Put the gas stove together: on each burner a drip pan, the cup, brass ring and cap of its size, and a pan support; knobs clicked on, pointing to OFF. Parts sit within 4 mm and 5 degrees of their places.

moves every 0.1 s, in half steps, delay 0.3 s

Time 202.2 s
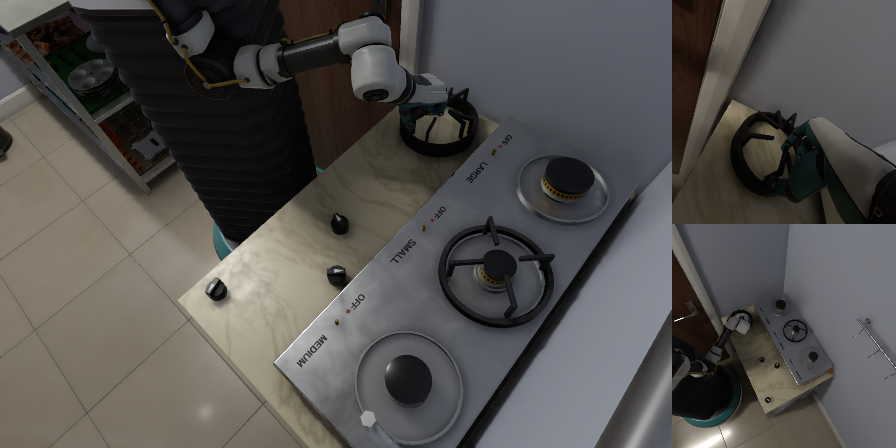C558 R531653409512599507584486553027t515517624i515574625m506545563r490542556l478541551e432615415

R500472502
R500464502
R498460502
R498460502502500498500
R498462502
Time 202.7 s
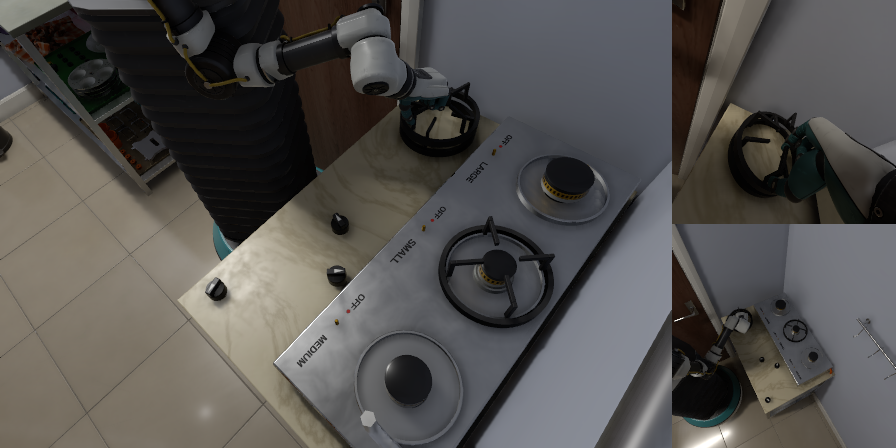C558 R531648409512599507584486553027t515517624i515574625m506545563r490543556l478542550e432615415

R498462502
R498466502
R500470502
R500480502
hold
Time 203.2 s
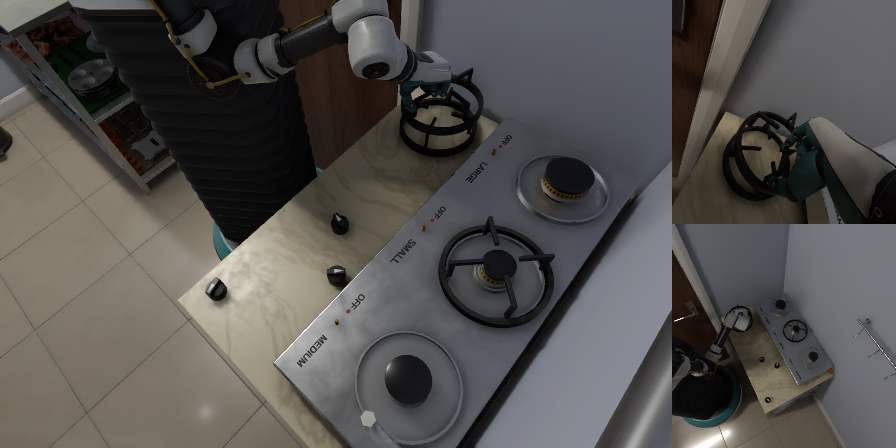C558 R531640409512599508584485553027t515517624i515574625m506545563r490543556l478542550e433615414

hold
hold
hold
hold
R498496502
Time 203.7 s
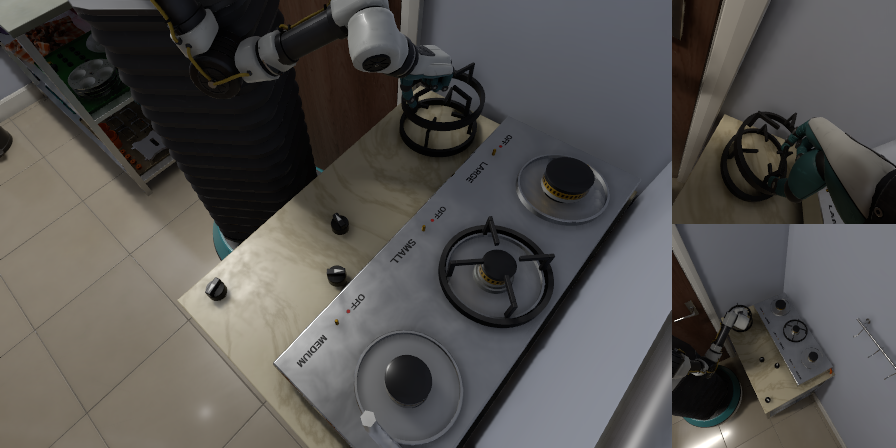C558 R531638409512599508584485553027t515517624i515574625m506545563r490543556l478542550e434615414

hold
hold
hold
R498486502
R500476500500502498500
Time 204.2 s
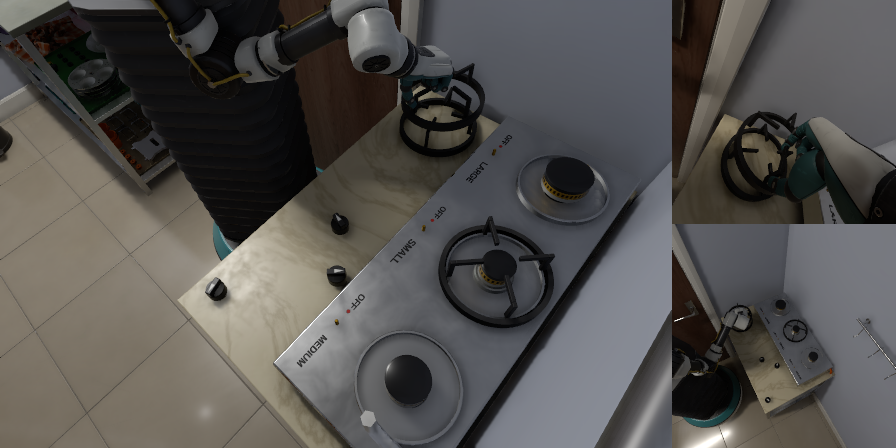C558 R531638409512599508584485553027t515517624i515574625m506545563r490543556l478542550e434615414

R504464496
R506458490500502498500
R513454480500506498500
R519454469500508498500
R527460459500512498500
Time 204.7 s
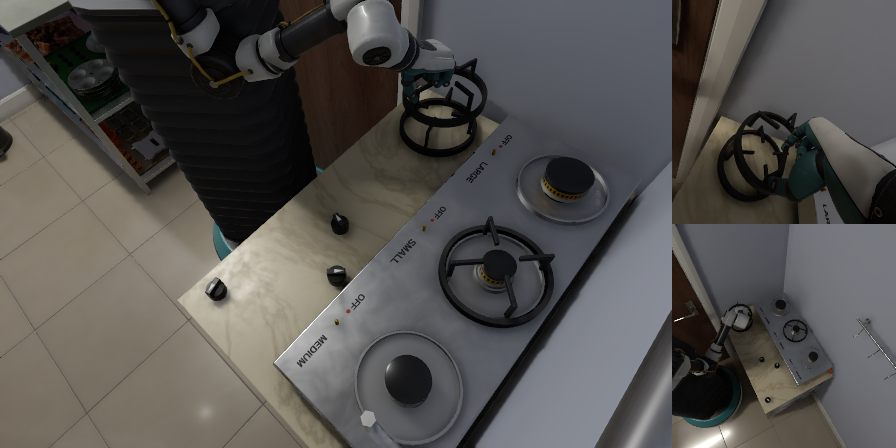C558 R532633408513599507584485552027t515517624i516574625m506545563r490543556l478542550e436614413

R530468455502514498500
R532474453502514498500
R534478451500514498500
R536482451500516498500
R538486451500518498500
